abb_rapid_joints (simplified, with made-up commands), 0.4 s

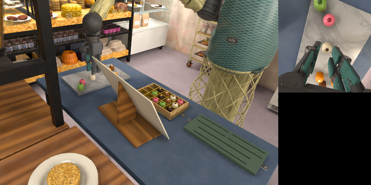R joints 123 48 31 87 -63 -61 27, 804 -475 82, 0 1 -100, -13 -99 -1, 29. Torso joints 659. Camera 1456 272 586, -69 -48 -54, -61 78 10
MoveAbsJ [123.4,47.8,31.1,86.7,-62.5,-61.2,27.3], v10, fine, tool0;
g_MoveTo 28.9;
Set_torso [658.6];

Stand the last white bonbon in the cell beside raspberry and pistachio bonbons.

MoveAbsJ [122.6,47.7,30.8,85.9,-62.7,-60.3,26.7], v40, fine, tool0;
